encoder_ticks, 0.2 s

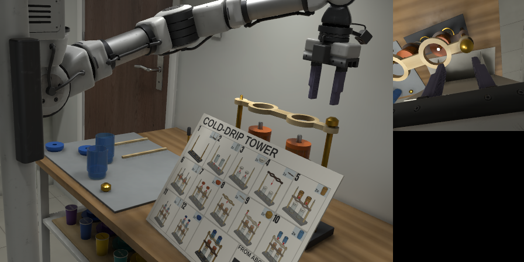R joints 4 106 79 67 79 106 122, 712 -377 353, 0 0 -100, -27 -96 0, 48. Torso joints 682. Base. Camera -218 -710 548, 77 56 -30, 60 -79 8
2090,3256,2946,2807,2948,3256,3442,48,682,0,0,2048

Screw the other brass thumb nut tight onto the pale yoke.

1974,3274,2936,2955,2893,3235,3316,48,682,0,0,2048
